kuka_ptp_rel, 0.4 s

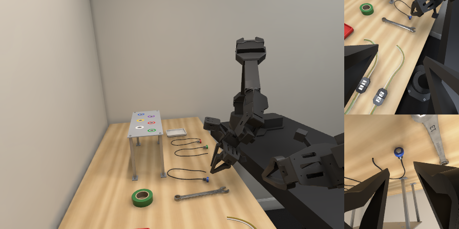R joints 64 24 103 -42 61 111, 345 -148 60, 52 -26 -81, 40 92 -4, 36. L joints 42 -7 126 59 28 93, 317 131 190, 22 -74 -64, -98 -18 -13, 66. Camera 589 467 443, -18 -94 -29, -98 21 -5

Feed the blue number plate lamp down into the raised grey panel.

R: PTP_REL {A1 0.01, A2 3.04, A3 0.75, A4 -2.13, A5 -2.55, A6 8.69}
R: GRIP(35.8)
